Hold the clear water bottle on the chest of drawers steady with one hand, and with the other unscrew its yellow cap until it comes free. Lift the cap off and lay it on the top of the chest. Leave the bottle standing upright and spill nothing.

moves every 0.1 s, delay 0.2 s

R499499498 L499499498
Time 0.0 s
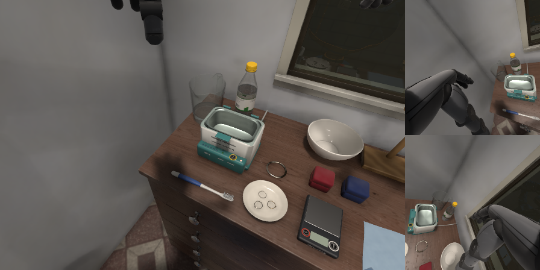C546 R579525339500600500473500596096t517487622i529606624m506607625r482607621e634507262 L486519314500600500527500404096t517513622i529394623m506393625r482393621e420485263

hold
R499499499e500497501 L499500499e500498501
Re502494500 Le499495501
Re503492500 Le498493501
R500500498e503491500 Le498491501
Re504490499 Le498490501
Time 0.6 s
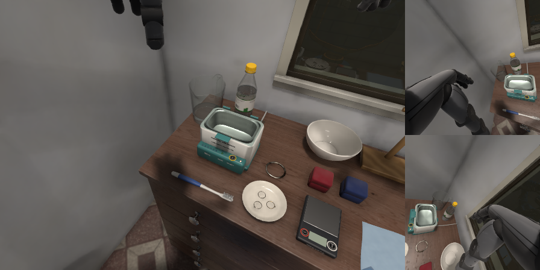C546 R579527340500600500473500596096t517487622i529606624m506607625r482607621e634508263 L486522315500600500527500404096t517513622i529394623m506393625r482393621e419485264

R499499499e503489500 Le499489501
Re503489500 Le499489501
Re503490500 Le499490501
R500498498e503491500 L499498498e499491501
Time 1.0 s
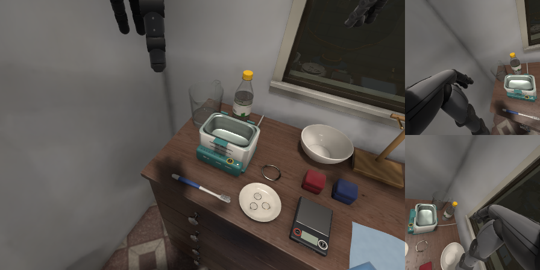C546 R578536343500600500473500596096t517487622i529606623m506607625r482607621e635511265 L485530318500600500527500404096t517513622i529394623m506393625r482393621e418488267

Re502493500 Le500493501
R499498498e501494500 Le500495501
hold
hold
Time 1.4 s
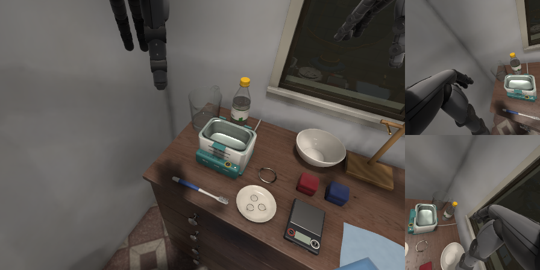C546 R578542346500600500473500596096t517487622i529606623m506607625r482607621e636515267 L485536320500600500527500404096t517513622i529394623m506393625r482393621e417491269

hold
hold
Lr501511501
Lr504542495
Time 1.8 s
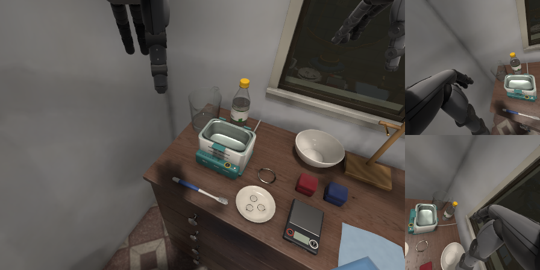C546 R578543346500600500473500596096t517487622i529606623m506607625r482607621e636515267 L485537320500600500527500404096t517513622i529394623m506393625r482393621e417491269

Lr505563468
Lr504552450
Lr501525456
hold
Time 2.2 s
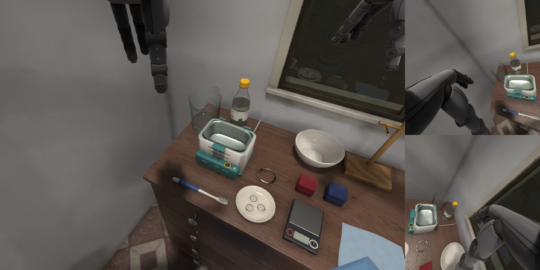C546 R578542346500600500473500596096t517487622i529606623m506607625r482607621e636515267 L485537320500600500527500404096t517513622i529394623m506393625r487456593e417491269

Lr500501493
Lr500499495
R500504502501502503500t500502500i500499500r500497500
R500512509501505508500t500514504i500493503m500496501
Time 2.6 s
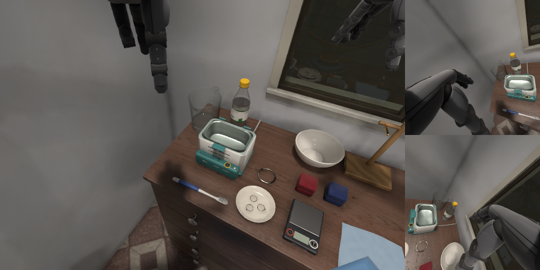C546 R578542346500600500473500596096t517487622i529606623m506607625r482607621e636515267 L485537320500600500527500404096t517513622i529394623m506393625r487461569e417491269

R500518513501506512500t500502501i500498501m500497500
R501520514501507513500
R500519513501507513500
R498520514502507514500e496568520
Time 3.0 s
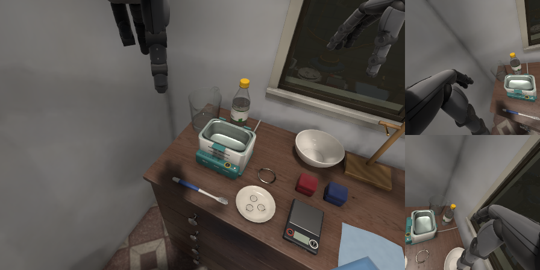C546 R577550351484599502482495598095t517492623i529603624m506604625r482604621e638528270 L485537320500600500527500404096t517513622i529394623m506393625r487459567e417491269

R498527519502509518500e490580517
R501536523502512521500
R500538524502513522500
R499536524502512523500
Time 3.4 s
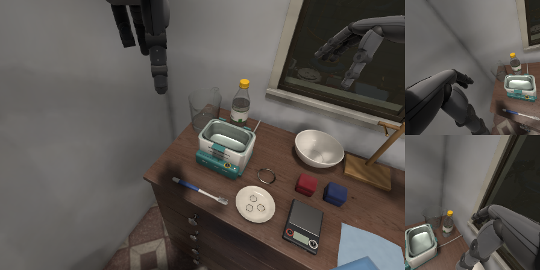C546 R576565362454588510502490599096t517490623i529604624m506604625r482604621e634561276 L485537321500600499527500404096t517513622i529394623m506393625r487459567e416492269

R499537524502512523500
R498537525502513523500
R496538526502513522500
R491539525503512521500
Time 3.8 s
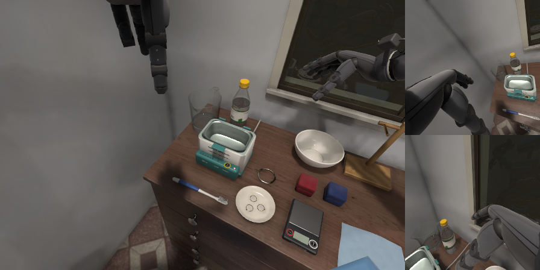C546 R575581375429567523524492597096t517490623i529603624m506604625r482604621e625584273 L485537320500600500527500404096t517513622i529394623m506393625r487459567e416491269

R479539522502509517500
R469537519501506511500
R464533517501505508500
R463530515501504506500
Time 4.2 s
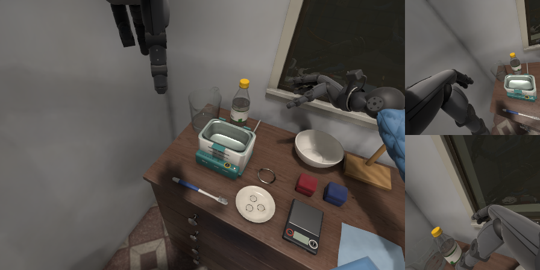C546 R565599385419548533537498593096t517490623i529603624m506604625r482604621e611600273 L485537320500600500527500404096t517513622i529394623m506393625r487459567e417491269

R468526512501503504500
R474520510501502503500
R481515507501502503500
R487510504
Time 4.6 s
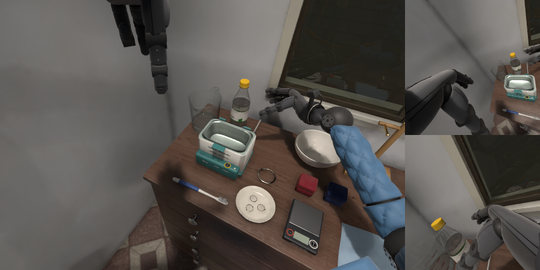C546 R553609391417543537540500592096t517490623i529603624m506604625r482604621e597607276 L485537320500600500527500404096t517513622i529394623m506393625r487459567e417491269

R493504501
hold
hold
hold
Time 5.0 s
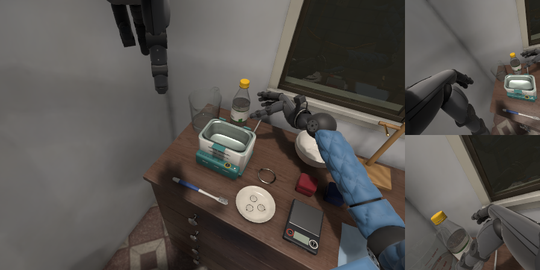C546 R549612392417541538541500591096t517490623i529603624m506604625r482604621e594609276 L485537320500600500527500404096t517513622i529394623m506393625r487459567e417491269

hold
hold
R499496498
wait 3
R494501502t500508501i499494501m500495500r500495500
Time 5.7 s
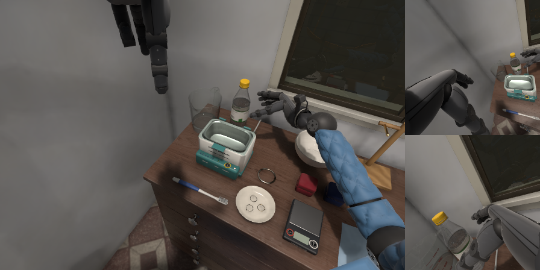C546 R549611392417541538541500591096t517490623i529603624m506604625r482604621e594609276 L485537320500600500527500404096t517513622i529394623m506393625r487459567e417491269

R487504505
R482506506m500495500r500495500
R480508507t500504500i500497499m500495500r500495500
R481507507t500504500m500495500r500495500
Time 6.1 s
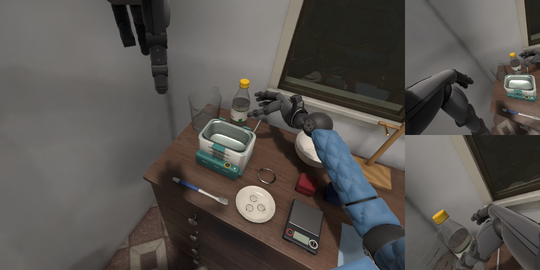C546 R545613394417541538541500591085t517497624i528598625m506600625r483599621e590610278 L485537320500600500527500404096t517513622i529394623m506393625r487459567e417491269

R484506506t500504500i500497500m500495500r500495500
R489503504t500504500i500495500m500495500r500495500
R493501501t500504500i499495500m500495500r500495500
Rt500504500m500495500r500495500
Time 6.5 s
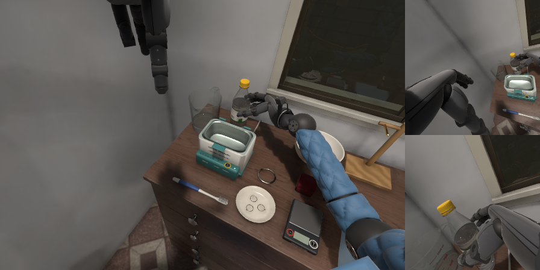C546 R538617397417541538541500591077t517501624i528595625m506594625r483594621e584610281 L485537320500600500527500404096t517513622i529394623m506393625r487459567e417491269

Rt500504500i500495500m500495500r500495500
Rt500504500i500495500m500495500r500495500
Rt500504500i500495500m500495500r500495500
Rt500504500i500495500m500501500r500495500
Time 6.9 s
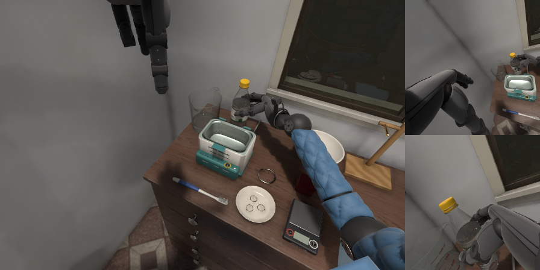C546 R537617397417541538541500591065t517506624i527587625m506588625r484587621e584610281 L485537320500600500527500404096t517513622i529394623m506393625r487459567e417491269

Rt500504500i500495500m500501500r500495500
Rt500499500i500499500m500499500
Rt501517498i499490499m500493499
Rt502536493i498480498m500488498r500495500
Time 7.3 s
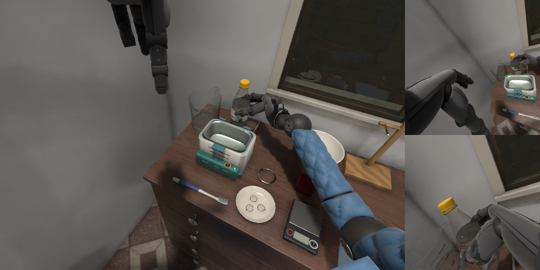C546 R537617397417541538541500591061t517509624i527584625m506588625r484582621e584610281 L485537320500600500527500404096t517513622i529394623m506393625r487459567e417491269

Rt504549485i498472495m500485497r500493499
hold
Rt505549484i498470494m500482497r501492499
Rt505548484
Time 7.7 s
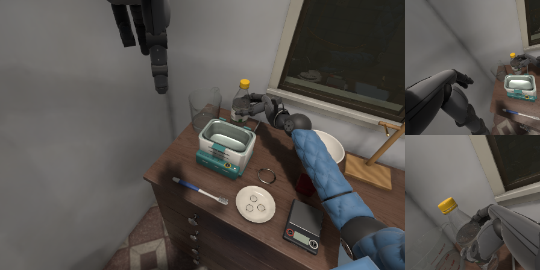C546 R537617397417541538541500591056t517512624i527583625m506585624r484581621e584610281 L485537320500600500527500404096t517513622i529394623m506393625r487459567e417491269

hold
hold
R499499499
R499497499
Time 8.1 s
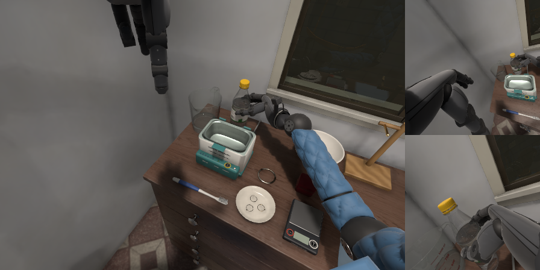C546 R537617397417541538541500591056t517512624i527583625m506585625r484581621e584610281 L485537320500600500527500404096t517513622i529394623m506393625r487459567e417491269

R499490499
R499480499
R500465499
R500456498
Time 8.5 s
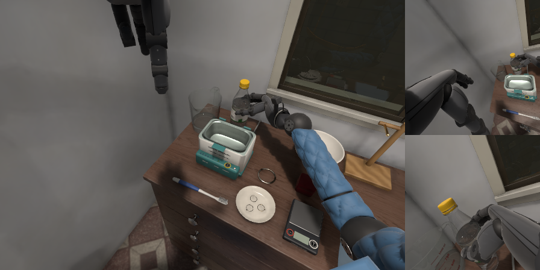C546 R537615397417542537541500591056t516512624i527582625m506585625r484581621e583610282 L485537320500600499527500404096t517513622i529394623m506393625r487459567e417491269

R500454499
R499456499
R500461499t507549483
R500466499
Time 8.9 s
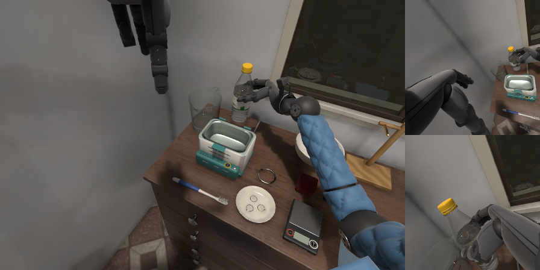C546 R537598397417541538541500591056t516511624i527582625m506585625r484581621e584607286 L485537320500600500527500404096t517513622i529394623m506393625r487459567e417491269

R499474499
R499481498
R500489498
R500495499
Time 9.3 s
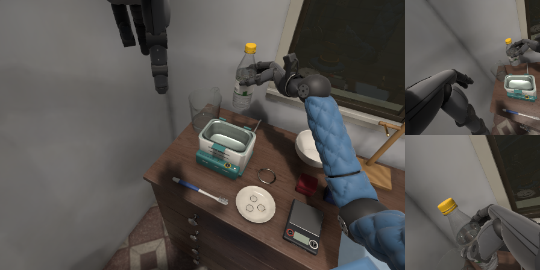C546 R537586397417541538541500591056t516512624i527582625m506585625r484581621e584605290 L485537320500600500527500404096t517513622i529394623m506393625r487459567e417491269

R499497499500500501500
hold
R498497496 Lt500497501i500502501m500503500
R493496486500502500500 L499498498500503500500t500492502i499508501m500508500
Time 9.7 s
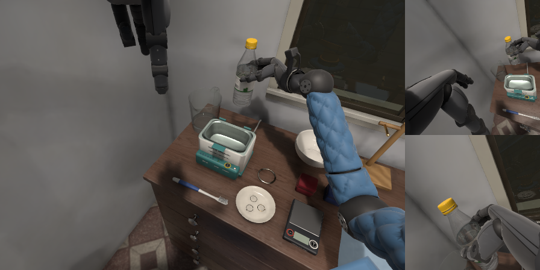C546 R537584397417541538541500591056t516512624i527582625m506585625r484581621e584604290 L485537320500600500527500404096t517513622i529394623m506393625r487459567e417491269

R486496475500504500500 L499498499500506500500t500488502i499511501m500512500
R478495464500506500500 L498499502501509500500t500490501i499512500m500512500
R474494457500507500500 L496500506501512500500t500492500i500503500m500505500
R473493455500507500500 L495501511500515499500t500489501i500505501m500505500r500500499
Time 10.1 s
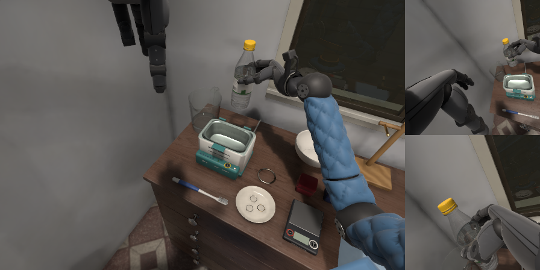C546 R533584390419541541545501589056t516512624i527582625m506585625r484581621e579610284 L485537321500600500521500402084t517503624i528404625m506403625r487459567e415493269

R472493456499507500500e481514480 L495501515500516499500t500501500i500503500m500502500r500501500
R467495460499507500500e491507488 L494501517500516500500t500499500i500501500m500501500
R462497465500507500500e495502496 L494501517500516500500t501483499i500507500m500509499r500500499
R456499473500507500500e492498506 L494501517501517500500t500502499i500501500m500502500r500499500
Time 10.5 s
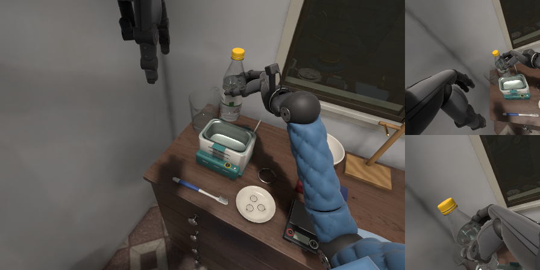C546 R520581369425541551557501582056t516512624i527582625m506584625r484581621e571616275 L483538328500600499495499400072t517497624i528410625m506408625r487460567e410499271

R452501480500507500500e486495516 L494501517501517500500t500499500i500502500m500503500
R450502484500506500500e482492521 L493501518500516499500t499508499i500498499m500497500r500500501
R451502485500506500500e479489524 L494502518500516499500
R452504485500506500500e477487524 L495501518501517500500
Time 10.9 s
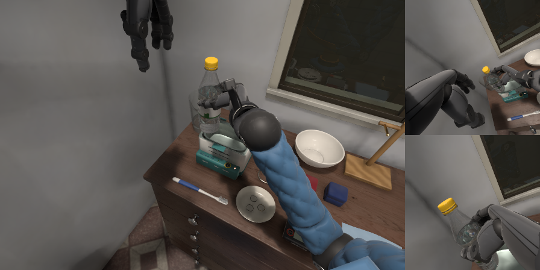C546 R502582361430541559565501576056t516512624i527582625m506584625r484581621e565614280 L480538335500600500472500404065t517494624i527412625m506412624r487459567e406506274

R455510485500505500500e474490516 L495501517501517500500t500501500i500499500
R467524489500504500500t508549483r500493499e482499500 L495502517500516500500
R479538493e493506488 L495504517500516500500
R489545495e503509485 L496513515500516500500
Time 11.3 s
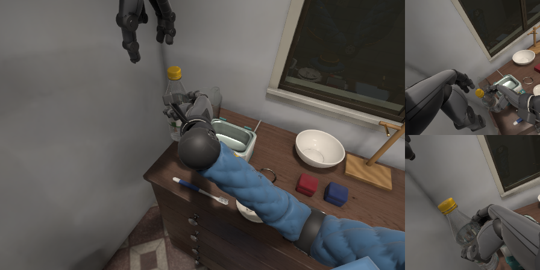C546 R482587355436541565572501570056t517511624i527582625m506584625r484580621e556611285 L478540344500600500448500414069t517496623i527411624m506411624r487460567e406512277

R495544497e507508486 L497523512501517500500
R498539498e507506489 L497532510501517500500
R499531498e505504492 L497539508500516500500
R500520498e502502495 L498542507500516500500
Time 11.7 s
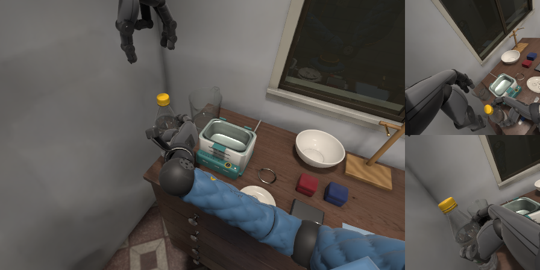C546 R477609354437541566572501569056t519511624i527583625m506584625r484580621e558614279 L476550351500600500426500433069t517496624i527410624m506411624r487460567e407522281

R501511498e501501498 L499541505500517500500
R501505498 L499537502501517500500
R501504499 L500533500501516500500
R500504499t505549483m500484497 L500528499500514500500
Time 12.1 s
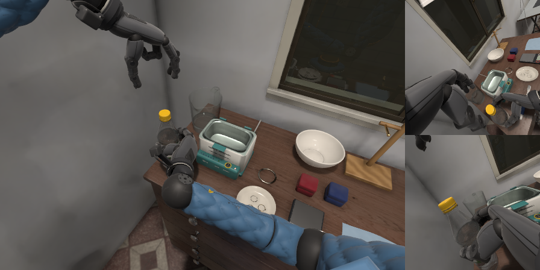C546 R477616354437541565572501569056t519511624i527583625m506584625r484580621e559615277 L475566354501600499413500451069t517496624i527411624m506411624r487460567e409535284

R500504499 L501523499500512500500
R501507498 L501517499500508501500
R501510499 L500512499500505501500
R501510499 L500506499500503500500
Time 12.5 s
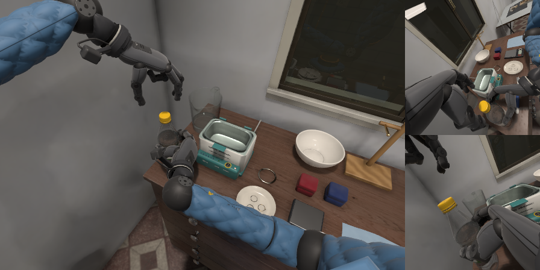C546 R477617354436540566572501569056t519511624i527583625m506584625r484580621e559616277 L475579354501600500405500470069t517496624i527411624m506411624r487460567e412542286

Rt503549483
hold
hold
hold
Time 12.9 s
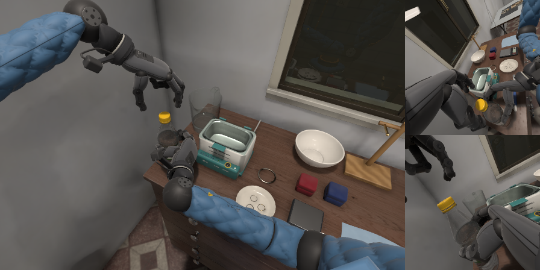C546 R477617354436540566572500569055t520511624i527583625m506584624r485579621e559616277 L475581355500600500404500473069t517496624i527411624m506411624r487460567e413544287

Rt502549483r500494500
L500497499
hold
hold
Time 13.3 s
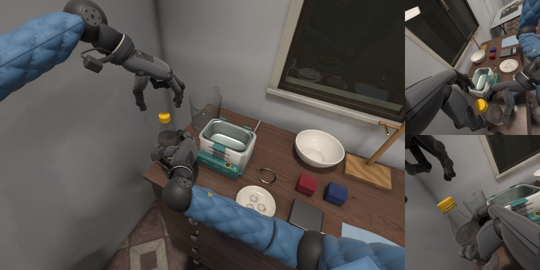C546 R476617354436540566572500569055t519511624i527583625m506584624r485579621e559616277 L475581355500600499404500473069t517496624i527411624m506411624r487460567e413543287

hold
Rt501549483 L500503499t500494500i499507500m500506500
L500507499t500489500i499511500m500511500
L500509499t500488500i500506500m500505500r500500499e499502499
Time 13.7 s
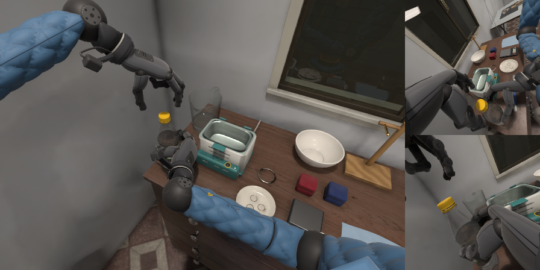C546 R476617354436540566572500569056t519511624i527582625m506584624r485579621e559616277 L475581355500600499404500473067t517495624i527412624m506412624r487460567e413544287

R502510499 L500509499t500499500r500500499
L500509499t500498500i500502500m500503500r500501500
L500511499t501488498i499508499m500508499r500500499
L500509500t502468493i499517498m500516497r500500497
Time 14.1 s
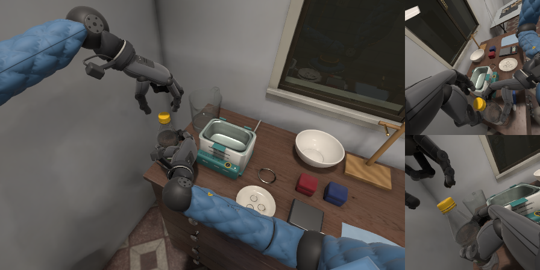C546 R476617354436540566572500569056t518511624i527582625m506584624r484580621e559616277 L475586354500600499404500473052t517487624i527419624m506418624r487460566e412545286

Rt503550483r501493499 L500507500t500499500i500501500m500500501r500499500
L500505499t499511501i500495501
L500504499t499519503i501491501r500500502
hold
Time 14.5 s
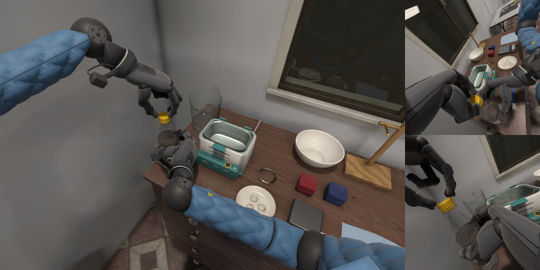C546 R476617354436540566572500569056t519511624i527582625m506584624r485579621e559616277 L475590355500600499404500473028t517471622i526428624m506426624r487460565e412548286

hold
Lt500501500
hold
Lt500496500i500502500m500504499
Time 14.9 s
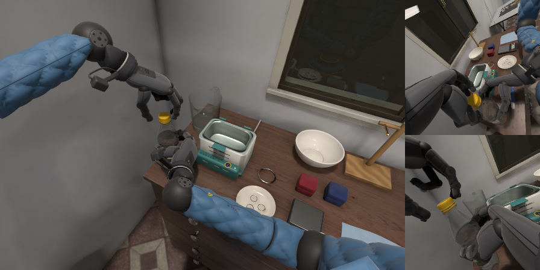C546 R476617354436540566572500569056t519511624i527582625m506584624r485579621e559616277 L474591354500600499404500473048t517485623i526421624m506421625r487460566e412548286

L501499500t500495500i500505500m500506499
L502499500t500495500
Lt500496500i500504500m500505500
Lt500496500i500504500m500504500
Li500504500m500504500
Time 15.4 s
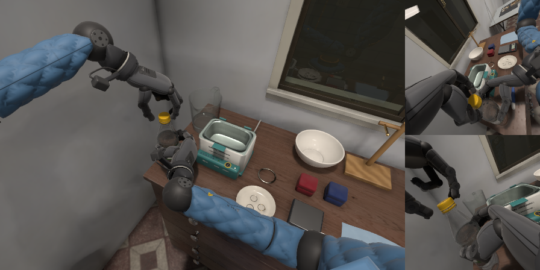C546 R476617354436540566572500569056t519511624i527582625m506584624r485579621e559616277 L475591355500600499404500473036t517480623i526426624m506428624r487460566e412548286

Lt500496500i500504500m500499500
Lt500496500i500504500
Lt500496500i500499500
Lt500496500i500499500
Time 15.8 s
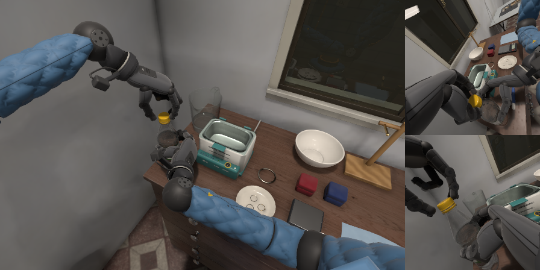C546 R476617354436540566572500569056t519511624i527582625m506584624r485579621e559616277 L475591355500600499404500473030t517475624i526430625m506428624r487460566e412548286

Lt500496500
Lt500496500
Lt500496500
Lt501493498i500504499m500504499
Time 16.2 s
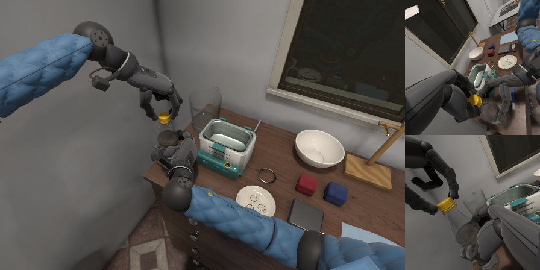C546 R476617354436540566572500569056t519511624i527582625m506584624r485579621e559616277 L475591355500600499404500473028t517472624i526429625m506427624r487460566e412548286

Lt502480493i499511498m500511497r500500498
Lt503473489i499515496m500514495r500500497
Lt503470487i499517495m500515494
Lt504470486m500516494r500500497
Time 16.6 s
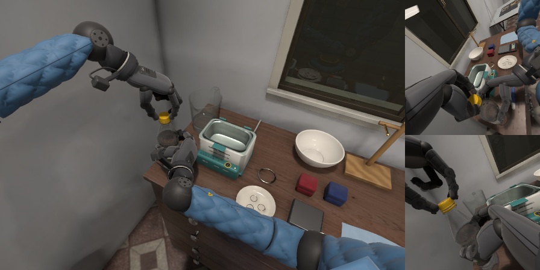C546 R477617354436540566572500569056t519511624i527582625m506584624r485579621e559616277 L475591355500600499404500473023t517469623i526430624m506429624r487460564e412548286

Lt504468486i499518495m500517494r500500497
hold
Lt505467485i498519495m500518494r500500497
Lt505466484i498519494m500518493
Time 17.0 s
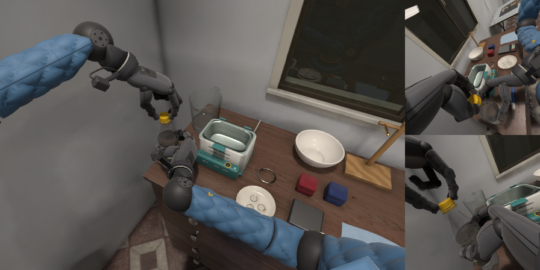C546 R477617354436540566572500569056t519511624i527582625m506584624r485579621e559616277 L475591355500600499404500473022t516468623i526431624m506429624r487460561e412548286

Lt505465483r500499497
Lt505464483m500519493
Lt506463482i498520494r500499498
Lt506463481i498520493m500520492r500499499
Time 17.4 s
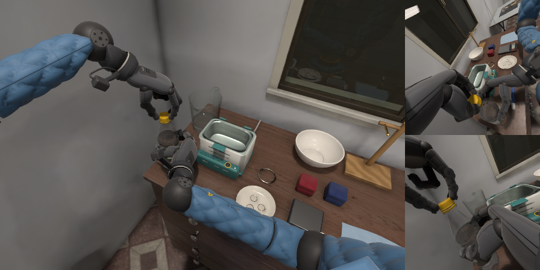C546 R477617354436540566572500569056t519511624i527582625m506584624r485579621e559616277 L475591355500600499404500473022t516468623i526431624m506429624r487459558e412548286

Lt504470487i499516495m500515494
Lt501489497i500505499m500505499
Lt500501500i500499500m500499500r500501501
Lt500501500i500499500m500499500
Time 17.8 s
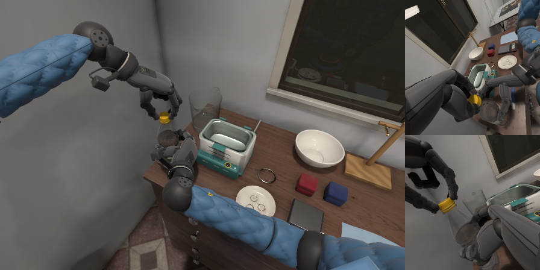C546 R477617354436540566572500569056t519511624i527582625m506584624r485579621e559616277 L475591355500600499404500473023t516469623i526431624m506429624r487458557e412548286

Lt500501500i500498500m500498500
Lt500501500i500498500m500498500
Lt500507500i501495500m500495500r500500501
Lt500513500i501493500m500493500r500501505
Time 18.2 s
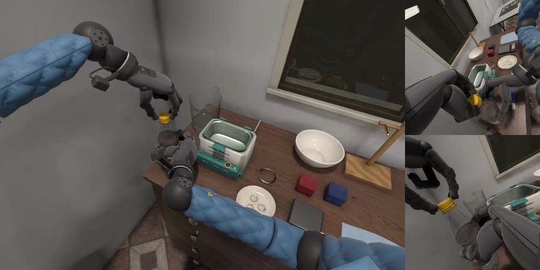C546 R476617354436540566572500569056t519511624i527582625m506584624r485579621e559616277 L475590355500600499404500473028t516472623i526428625m506426625r487459558e412548286

Lt500511500i500495500m500496500r500501506
Lt500505500i500499500m500499500r500501506
Li500502500m500503500r500500504
hold
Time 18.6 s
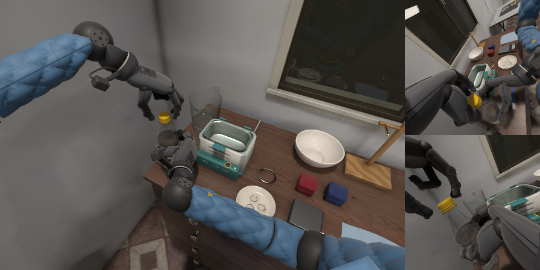C546 R476617354436540566572500569056t519511624i527582625m506584624r485579621e559616277 L475591355500600499404500473045t516483623i526422625m506421625r487460564e412548286

hold
Lm500501500r500500501
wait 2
L500499500t500496500i500505500m500505500
L499499500
Lt500496500i500505500m500505500
